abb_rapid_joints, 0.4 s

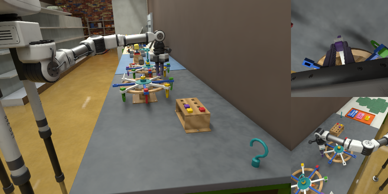R joints -60 99 92 63 80 93 -42, 808 300 118, -1 -2 -100, 63 -78 1, 19. Torso joints 606. Base. Camera 497 -791 402, 18 92 -36, 98 -21 -6
MoveAbsJ [-59.9,99.1,92.2,63.1,79.8,92.7,-42.2], vmax, fine, tool0;
g_MoveTo 18.9;
Set_torso [606.0];
Set_base [0.0,0.0,0.0];

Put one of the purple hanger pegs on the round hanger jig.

MoveAbsJ [-60.4,99.1,92.1,63.5,79.9,92.6,-42.1], vmax, fine, tool0;
g_MoveTo 0.0;
Set_base [0.0,0.1,0.0];
